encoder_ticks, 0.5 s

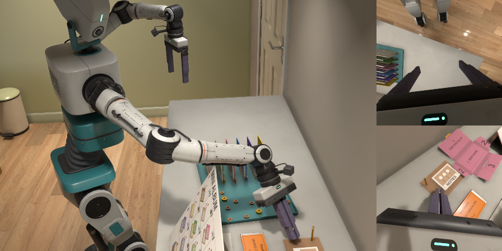R joints 48 80 -65 72 -128 64 -95, 416 -753 857, 11 -56 -82, -98 -18 -1, 5. L joints 115 17 -94 88 -67 94 -109, 439 37 1101, 0 0 -100, 0 100 0, 128. Torso joints 381. Base. Camera -244 -1449 1761, 38 79 -49, 89 -46 -6
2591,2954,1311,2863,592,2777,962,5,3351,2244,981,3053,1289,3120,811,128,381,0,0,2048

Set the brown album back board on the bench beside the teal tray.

2597,2949,1314,2880,582,2796,976,0,3351,2244,981,3054,1289,3120,811,128,381,0,0,2048
